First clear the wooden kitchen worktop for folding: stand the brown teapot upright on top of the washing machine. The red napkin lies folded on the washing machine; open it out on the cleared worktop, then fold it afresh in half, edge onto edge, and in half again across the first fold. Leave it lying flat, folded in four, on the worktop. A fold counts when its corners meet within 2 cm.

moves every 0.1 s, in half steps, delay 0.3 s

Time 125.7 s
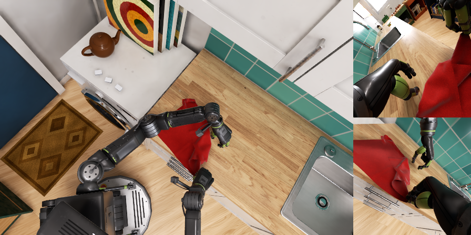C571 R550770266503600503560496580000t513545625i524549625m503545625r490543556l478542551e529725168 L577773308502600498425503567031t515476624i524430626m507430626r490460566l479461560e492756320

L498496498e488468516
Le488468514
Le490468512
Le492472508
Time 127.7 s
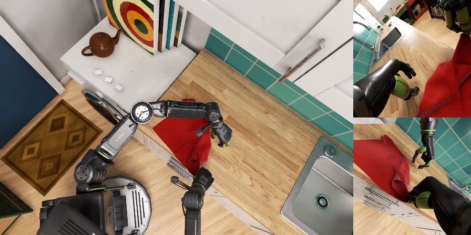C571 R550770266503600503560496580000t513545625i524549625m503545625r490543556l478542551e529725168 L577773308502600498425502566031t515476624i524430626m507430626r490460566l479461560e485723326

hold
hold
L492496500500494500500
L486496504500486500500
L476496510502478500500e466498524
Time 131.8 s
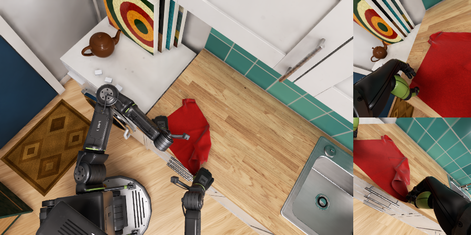C571 R550770266503600503560496580000t513545625i524549625m503545625r490543556l478542551e529725168 L508780325500600502513502401031t515476624i524430626m507430626r490460566l479461560e450728343

L496498498
hold
hold
L496504498500496500500
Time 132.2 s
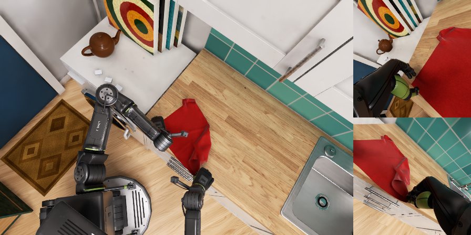C571 R550770266503600503560496580000t513545625i524549625m503545625r490543556l478542551e529725168 L505780325500600502523502403031t515476624i524430626m507430626r490460566l479461560e450725343

L494510500500494500500
L492518502500494500500
L492522502500494500500
L496522500
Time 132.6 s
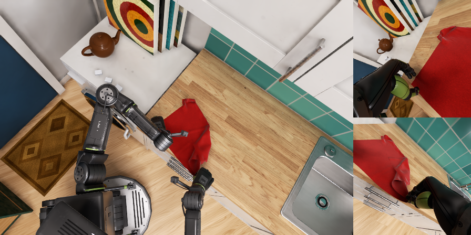C571 R550770266502600503560496580000t513545625i524549625m503545625r490543556l478542551e529725168 L505781325499600502525502403031t515476624i524430626m507430626r490460566l479461560e450726343

L498518498
L498512496
L498508496
hold
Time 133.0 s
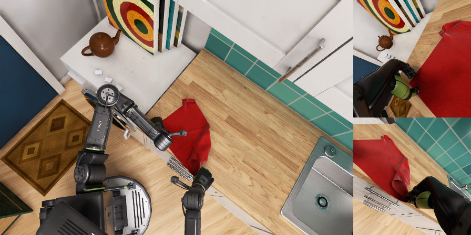C571 R550770266503600503560496580000t513545625i524549625m503545625r490543556l478542551e529725168 L504787326499600502528502404031t515476624i524430626m507430626r490460566l479461560e450727343

hold
hold
hold
Lt500502501
hold
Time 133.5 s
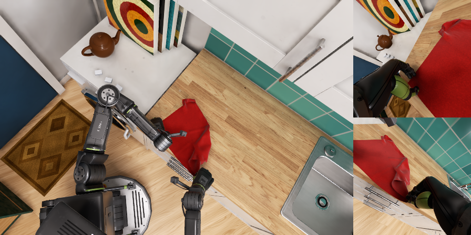C571 R550770266503600503560496580000t513545625i524549625m503545625r490543556l478542551e529725168 L504787326500600502528502404030t515475624i524430626m507430626r490460566l479461560e451728343

R498498500 Lt500497501i500506500m500506500
R496498502 Lt500496500
R494498504 Lt500495500i500507500m500506500
R492498506 Lt500494500i500507500m500506500
R492498506 L496506500i500507500m500506500
R494498506 Lt501494500i500507500m500506500
R494498506 Lt501493499i500507499m500506499
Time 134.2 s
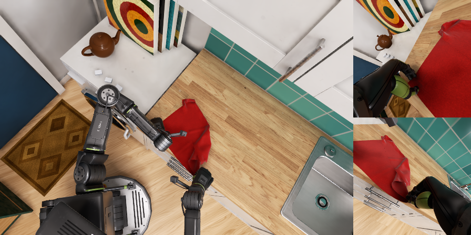C571 R550770267502600503560496580000t513545625i524549625m503545625r490543556l478542551e529725169 L504787325500600502528502404023t514474625i524436626m507436626r490460566l479461560e451728343

R494498506 Lt501492499i499507499m500506499
R494496504 Li499506500m500506500
R492496504 Lt500494500i500505500
R494498504 Lt500494500i500505499m500505500
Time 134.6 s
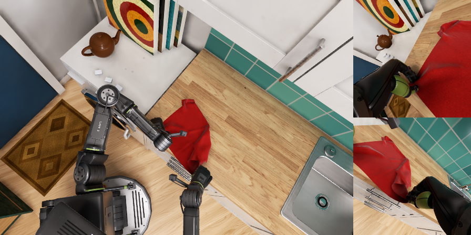C571 R548770268502600503560496580000t513545625i524549625m503545625r490543556l478542551e529725170 L504787325500600502528501404011t514470625i524444626m507443625r490460566l479461560e450728343

Lt500494500m500505500
Lt500493499
Lt501493498i499503499m499503499
Lt502485495i498507497m499506496r500499498l500500498
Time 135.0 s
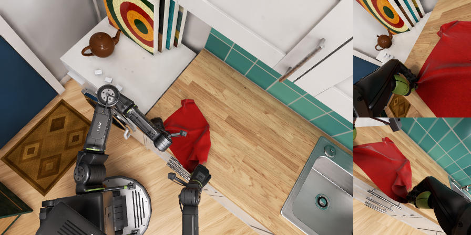C571 R547770270502600503560496580000t513545625i524549625m503545625r490543556l478542551e528724172 L504787325500600502528502404000t515465625i524451625m507449626r490460566l479461560e451728343

Lt502479492i497509496m498509494r500500497
Lt502478492i496509496l501500497
R498498498 Lr500500497
Lm501509495r500500497l501499497
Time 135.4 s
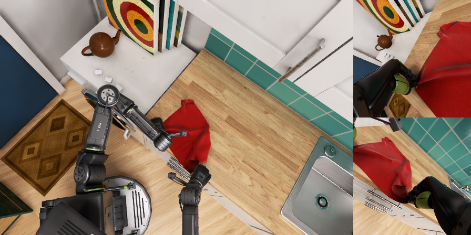C571 R547770270502600503560496580000t513545625i524549625m503545625r490543556l478542551e528724172 L504787326500600502528502404000t514464625i525452625m507451626r490460565l479461558e451728343

Lr500500497
Li498510496r500500497l500500498
Lr500500497l500500498
Ll500500498
